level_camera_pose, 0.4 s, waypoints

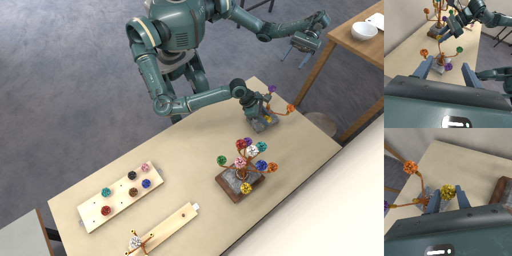R 297 795 536, 66 72 -20, -30 0 -96, 36. L 411 674 747, -56 49 -67, -77 -1 64, 70. Base. Camera 945, -2 85 53, 100 3 0
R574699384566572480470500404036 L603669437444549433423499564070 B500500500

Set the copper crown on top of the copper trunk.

R574699384566572480470501405051
